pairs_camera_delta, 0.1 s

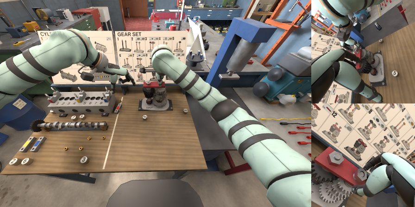R 24 -114 560, -1 65 76, 15 -75 65, 23, tips 10 17 104, 12 68 106, 5 38 53. L -133 -68 439, 0 66 75, -86 39 -34, 56, tips 13 7 104, 13 -85 105, 6 -36 62. Base. Head -1 41. Camera 547, 0 -66 -75

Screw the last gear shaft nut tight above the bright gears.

R: position x=+10 y=+8 z=-8 rotation rx=-0.3 ry=+0.0 rz=+0.0 grip=+10 thumb thumb_x=+2 thumb_y=-9 thumb_z=+0 index index_x=+2 index_y=+2 index_z=-1 middle middle_x=+0 middle_y=+0 middle_z=+5 | L: position x=+0 y=+0 z=-1 grip=-1 thumb thumb_x=+0 thumb_y=+0 thumb_z=+0 index index_x=+0 index_y=+0 index_z=+0 middle middle_x=+0 middle_y=+0 middle_z=+0 | base forward=+0 left=+0 turn_left=+0.0
